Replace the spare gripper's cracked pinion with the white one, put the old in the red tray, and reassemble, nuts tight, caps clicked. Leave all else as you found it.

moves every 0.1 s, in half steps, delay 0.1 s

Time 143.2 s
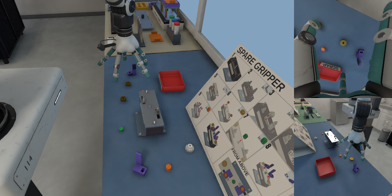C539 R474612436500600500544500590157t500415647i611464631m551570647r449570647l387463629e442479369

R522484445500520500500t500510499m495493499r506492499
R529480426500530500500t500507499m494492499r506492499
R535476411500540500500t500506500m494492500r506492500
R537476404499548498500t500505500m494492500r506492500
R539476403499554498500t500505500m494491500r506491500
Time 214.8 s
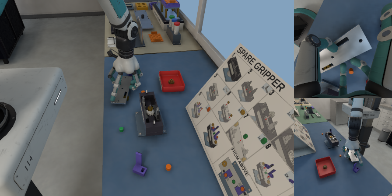C539 R472631431494600500599506489043t500468633i608465633m516523632r484523633l391465632e447487375

R497490497
hold
hold
R500496497
hold
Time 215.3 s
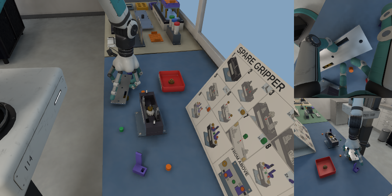C539 R472630430494600500599506489043t500468633i608465633m516523632r484523633l391465632e446486374

hold
hold
R502498499
R506498498
R509500498
R509500498
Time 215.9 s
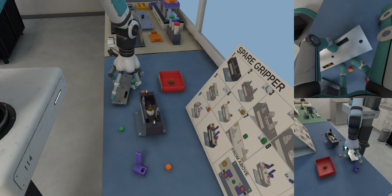C539 R474630430494600500599506489043t500468633i608465633m516523632r484523633l391465632e447487374

R507500496
R509498495
R509500495
R509500498
R509500498
